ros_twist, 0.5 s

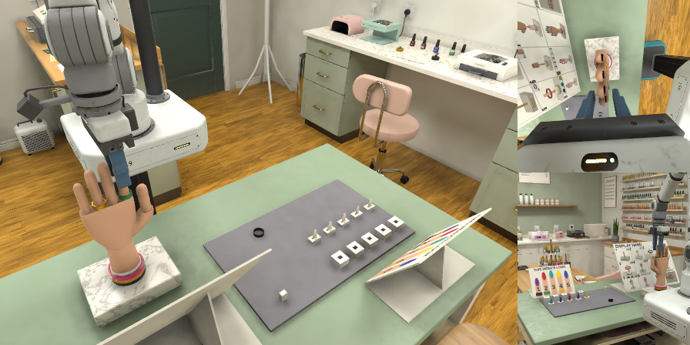R 445 -116 1128, 0 1 -100, -100 1 0, 32. Base. Camera 975 -214 1478, -66 48 -58, 59 81 0

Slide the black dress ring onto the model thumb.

twist: {linear: {x: 0.011, y: 0.061, z: 0.060}, angular: {x: -0.08, y: 0.00, z: 0.00}}
gripper: {position: 0.036}
cmd_vel: {linear: {x: 0.000, y: 0.000}, angular: {z: 0.000}}
